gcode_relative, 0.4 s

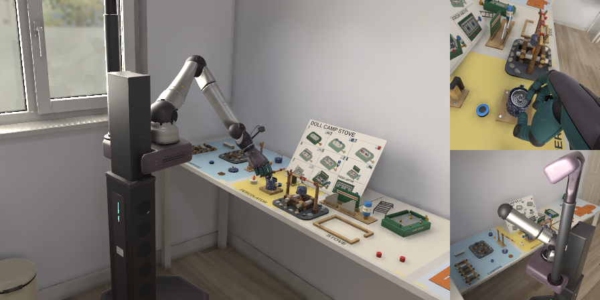R 438 -255 66, 38 -13 -92, -34 -94 -1, 12, tips 17 28 106, 17 67 108, 6 43 74, -10 40 66, -22 39 59. Base. Camera -1004 -1306 746, 71 64 -31, 68 -73 4

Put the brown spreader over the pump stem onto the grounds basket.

G91 G1 X-12.4 Y90.9 Z-5.9 A0.1 B2.2 C12.2 S11.6
M100 (index) -0.6 -1.1 0.0
M100 (little) 0.0 0.2 1.3
